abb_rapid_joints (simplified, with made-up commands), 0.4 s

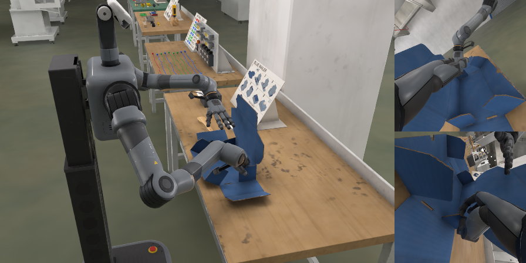R joints 10 50 -36 115 54 -39 -48, 537 -143 48, 49 2 -87, 16 98 11, 0, tips 15 41 106, 25 54 108, 6 45 63, -14 43 56. L joints 22 54 -29 119 93 -59 -39, 479 84 149, 0 -28 -96, -15 95 -28, 46, tips 71 -87 86, 33 -143 97, 6 -157 97, -22 -148 93. Torso joints 694. Base. Camera 44 -1319 907, 21 86 -46, 97 -24 -1
T_ROB_R: MoveAbsJ [10.0,50.4,-35.6,115.3,53.9,-38.7,-48.2], v10, fine, tool0;
T_ROB_R: g_MoveTo 0.0;
T_ROB_R: Set_thumb [15.5,40.9,105.7];
T_ROB_R: Set_index [24.6,54.4,108.1];
T_ROB_R: Set_middle [5.6,45.5,63.3];
T_ROB_R: Set_ring [-13.6,43.1,56.3];
T_ROB_L: MoveAbsJ [22.3,54.3,-29.2,118.6,93.5,-59.3,-39.2], v10, fine, tool0;
T_ROB_L: g_MoveTo 46.0;
T_ROB_L: Set_thumb [71.0,-87.4,86.1];
T_ROB_L: Set_index [33.3,-143.0,96.5];
T_ROB_L: Set_middle [5.6,-156.7,96.9];
T_ROB_L: Set_ring [-22.3,-147.6,93.1];
Set_torso [693.7];
Set_base [0.0,0.0,0.0];

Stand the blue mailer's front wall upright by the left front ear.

T_ROB_R: MoveAbsJ [10.4,49.9,-36.2,114.0,54.1,-38.7,-48.8], v20, fine, tool0;
T_ROB_R: Set_thumb [24.5,58.9,96.7];
T_ROB_R: Set_index [23.6,33.4,90.2];
T_ROB_R: Set_middle [5.6,45.5,63.2];
T_ROB_R: Set_ring [-13.5,43.2,56.3];
T_ROB_L: MoveAbsJ [11.0,50.6,-24.4,110.0,111.6,-64.3,-55.5], v200, fine, tool0;
T_ROB_L: g_MoveTo 46.2;
T_ROB_L: Set_thumb [71.5,-87.2,86.1];
T_ROB_L: Set_index [33.8,-145.6,92.6];
T_ROB_L: Set_middle [5.6,-156.9,97.2];
T_ROB_L: Set_ring [-22.2,-147.6,93.2];
